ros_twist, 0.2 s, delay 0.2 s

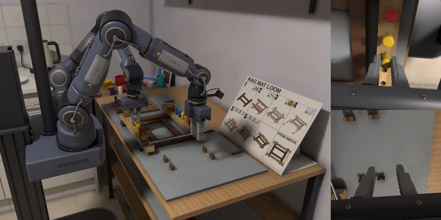R 460 -380 153, 0 0 -100, 0 -100 0, 35. L 331 -50 94, 0 0 -100, -100 1 0, 17. Base. Camera -33 -1215 645, 37 85 -38, 91 -41 -1

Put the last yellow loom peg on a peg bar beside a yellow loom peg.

right_twist: {linear: {x: 0.000, y: 0.000, z: 0.000}, angular: {x: 0.00, y: 0.00, z: 0.00}}
right_gripper: {position: 0.035}
left_twist: {linear: {x: -0.002, y: -0.003, z: -0.002}, angular: {x: 0.00, y: 0.02, z: 0.00}}
left_gripper: {position: 0.036}
cmd_vel: {linear: {x: 0.000, y: 0.000}, angular: {z: 0.00}}
